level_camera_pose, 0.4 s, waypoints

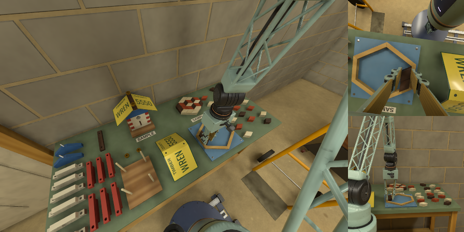R 201 618 336, 0 100 0, -88 0 -48, 33. Base. Camera 671, 0 77 64, 100 0 0
R550655334500600500412500452033 B500500500

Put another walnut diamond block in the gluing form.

R550655334500600500412500452047
